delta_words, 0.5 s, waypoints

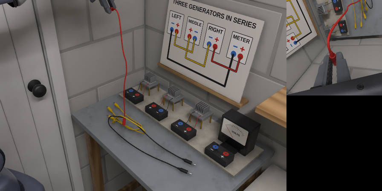R -103 270 891, 23 88 42, -68 46 -58, 11. Camera 760, 0 56 83, 100 0 0

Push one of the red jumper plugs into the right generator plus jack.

R left 51 down 51 away 53 tipaway 0 close 11
